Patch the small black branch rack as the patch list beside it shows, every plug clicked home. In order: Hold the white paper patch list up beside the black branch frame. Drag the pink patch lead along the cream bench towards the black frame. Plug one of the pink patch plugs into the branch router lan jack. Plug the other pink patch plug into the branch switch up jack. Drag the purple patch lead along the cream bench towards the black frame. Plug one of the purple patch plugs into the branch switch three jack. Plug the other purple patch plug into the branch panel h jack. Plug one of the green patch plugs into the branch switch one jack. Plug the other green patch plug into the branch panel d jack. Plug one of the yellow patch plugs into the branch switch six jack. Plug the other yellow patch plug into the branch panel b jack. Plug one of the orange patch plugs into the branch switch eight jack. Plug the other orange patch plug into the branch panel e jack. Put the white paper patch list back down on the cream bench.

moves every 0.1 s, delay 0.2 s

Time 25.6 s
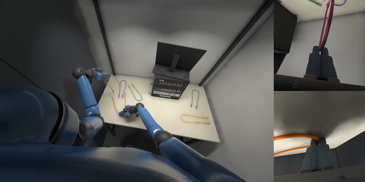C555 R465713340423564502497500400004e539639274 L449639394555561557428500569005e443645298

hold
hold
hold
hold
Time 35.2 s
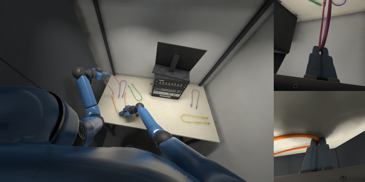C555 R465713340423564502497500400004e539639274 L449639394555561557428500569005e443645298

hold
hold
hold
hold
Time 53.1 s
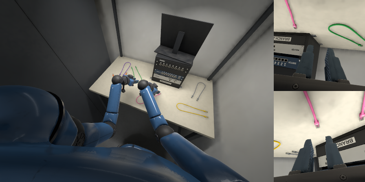C555 R550668373558574533451500587026e542636279 L504659395556562556429500570026e461650289

R503505502501500498496
R507511503503500496500
R511518505504500493500
R514523506505500491500
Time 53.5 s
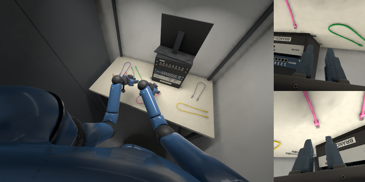C555 R551670374561572534451500587026e542636279 L504659395556562556429500570026e461650288

R512522506505499492500
R509519504503499495500
R505513502502500498500
R502507501
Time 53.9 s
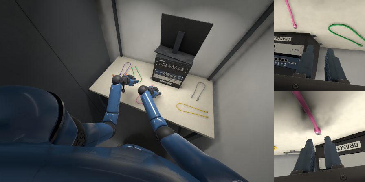C555 R557680376568562538451500587022e542637278 L504659395555562556429500570026e461650288

hold
R500500500
R500500500500500500489
hold
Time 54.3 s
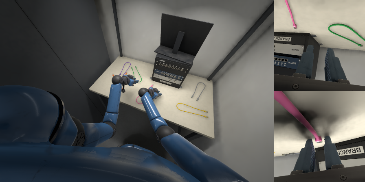C555 R557682377569562539451500587022e543637279 L504659395556562556429500570026e461650288

hold
hold
hold
hold
hold
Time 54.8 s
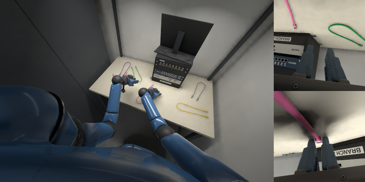C555 R557682377569562539451500587012e542636279 L504659395556562556429500570026e461650288

R500501500
R500503500500500500494
R500503500500500500494
R500502500500500500494
hold
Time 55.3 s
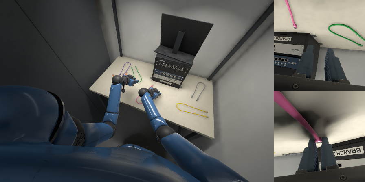C555 R557682377569561539451500587012e542636279 L504659396556562556429500570026e461650289

hold
hold
hold
R500502500498500503500
R500502501497499505500
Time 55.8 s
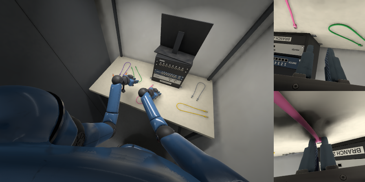C555 R557682377569562539451500587011e542636279 L504659396556562556429500570026e461650289

hold
hold
R501499499 L502500500
R503496497500499501500 L507501500500499501500
